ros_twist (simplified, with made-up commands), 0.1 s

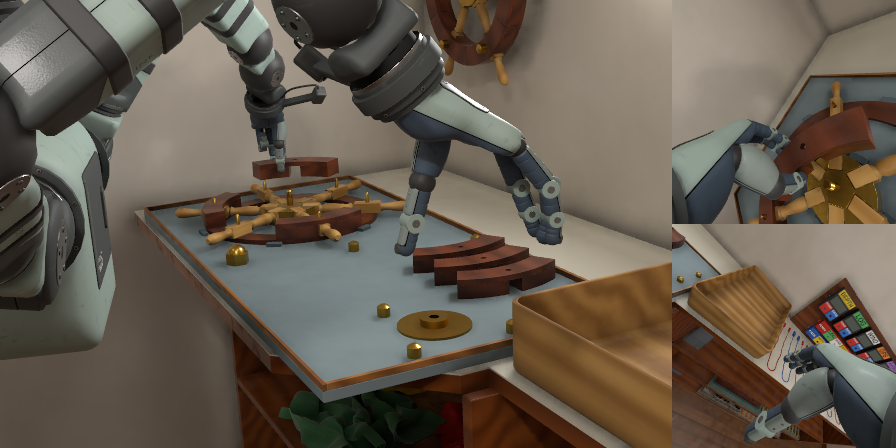R 441 -411 240, 0 1 -100, 100 7 0, 81, tips 13 -10 103, 18 89 104, 3 90 105, -11 90 102. L 368 544 104, 5 2 -100, 0 -100 -2, 28, tips 13 -18 104, 20 -59 105, 6 -60 105, -8 -36 46. Base. Camera 267 -1051 438, 11 96 -27, 99 -14 -7

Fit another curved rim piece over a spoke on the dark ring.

right_twist: {linear: {x: 0.000, y: 0.000, z: 0.000}, angular: {x: 0.00, y: 0.00, z: 0.00}}
right_gripper: {position: 0.081}
right_thumb: {thumb_x: 0.000, thumb_y: 0.000, thumb_z: 0.000}
right_index: {index_x: 0.000, index_y: 0.000, index_z: 0.000}
right_middle: {middle_x: 0.000, middle_y: 0.000, middle_z: 0.000}
right_ring: {ring_x: 0.000, ring_y: 0.000, ring_z: 0.000}
left_twist: {linear: {x: -0.116, y: 0.215, z: -0.026}, angular: {x: -0.08, y: -0.05, z: 1.12}}
left_gripper: {position: 0.014}
left_thumb: {thumb_x: 0.000, thumb_y: 0.000, thumb_z: 0.000}
left_index: {index_x: 0.000, index_y: 0.000, index_z: 0.000}
left_middle: {middle_x: 0.000, middle_y: 0.000, middle_z: 0.000}
left_ring: {ring_x: 0.000, ring_y: 0.000, ring_z: 0.000}
cmd_vel: {linear: {x: 0.000, y: 0.000}, angular: {z: 0.00}}
